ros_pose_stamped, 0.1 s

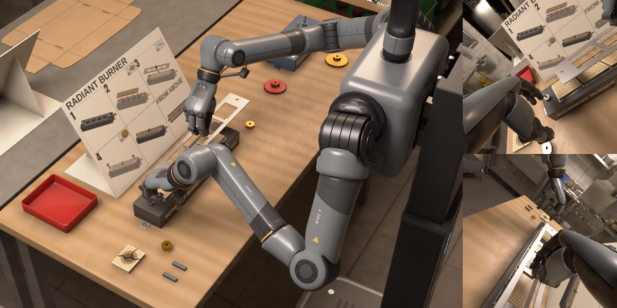R 523 49 949, 0 -1 -100, 3 100 -1, 6, tips 17 35 123, 24 57 125, 6 57 124, -14 43 56. L 482 310 929, 1 -2 -100, -100 1 -1, 60, tips 17 -8 124, 27 -85 125, 6 -85 125, -13 -40 67. Camera -265 1338 2277, 35 -64 -69, -88 -48 0
right_pose: {position: {x: 0.5230, y: 0.0493, z: 0.9490}, orientation: {x: -0.013, y: -1.000, z: 0.003, w: 0.002}}
right_gripper: {position: 0.0057}
right_thumb: {thumb_x: 0.0167, thumb_y: 0.0347, thumb_z: 0.1232}
right_index: {index_x: 0.0244, index_y: 0.0574, index_z: 0.1245}
right_middle: {middle_x: 0.0056, middle_y: 0.0565, middle_z: 0.1239}
right_ring: {ring_x: -0.0136, ring_y: 0.0434, ring_z: 0.0561}
left_pose: {position: {x: 0.4816, y: 0.3101, z: 0.9291}, orientation: {x: 0.703, y: -0.711, z: 0.009, w: 0.003}}
left_gripper: {position: 0.0598}
left_thumb: {thumb_x: 0.0169, thumb_y: -0.0084, thumb_z: 0.1237}
left_index: {index_x: 0.0270, index_y: -0.0847, index_z: 0.1251}
left_middle: {middle_x: 0.0056, middle_y: -0.0847, middle_z: 0.1247}
left_ring: {ring_x: -0.0131, ring_y: -0.0403, ring_z: 0.0666}

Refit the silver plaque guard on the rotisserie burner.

right_pose: {position: {x: 0.5252, y: 0.0929, z: 0.9499}, orientation: {x: -0.008, y: -1.000, z: -0.002, w: -0.002}}
right_gripper: {position: 0.0000}
right_thumb: {thumb_x: 0.0205, thumb_y: 0.0647, thumb_z: 0.1102}
right_index: {index_x: 0.0235, index_y: 0.0421, index_z: 0.1175}
right_middle: {middle_x: 0.0056, middle_y: 0.0407, middle_z: 0.1142}
right_ring: {ring_x: -0.0135, ring_y: 0.0434, ring_z: 0.0560}
left_pose: {position: {x: 0.4623, y: 0.3451, z: 0.9240}, orientation: {x: 0.710, y: -0.705, z: 0.005, w: 0.000}}
left_gripper: {position: 0.0599}
left_thumb: {thumb_x: 0.0171, thumb_y: -0.0085, thumb_z: 0.1237}
left_index: {index_x: 0.0266, index_y: -0.0843, index_z: 0.1251}
left_middle: {middle_x: 0.0056, middle_y: -0.0843, middle_z: 0.1247}
left_ring: {ring_x: -0.0133, ring_y: -0.0399, ring_z: 0.0659}
